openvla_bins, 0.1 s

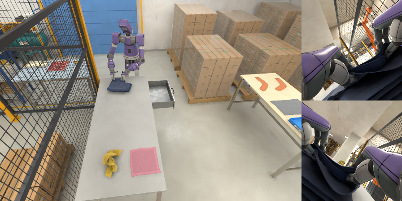R -561 -319 2401, 18 97 -14, 14 -17 -98, 0, tips 15 40 125, 22 53 126, 4 51 125, -13 47 122. L -447 -315 2400, -22 97 -14, 17 18 97, 0, tips 15 -36 125, 22 -51 126, 4 -50 126, -13 -47 122. Base. Camera 2262, 1 -74 -68

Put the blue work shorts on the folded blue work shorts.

129 128 129 125 128 128 0 128 128 128 128 128 128 128 128 128 128 128 128 129 128 130 126 127 129 0 128 128 128 128 128 128 128 128 128 128 128 128 128 128 128
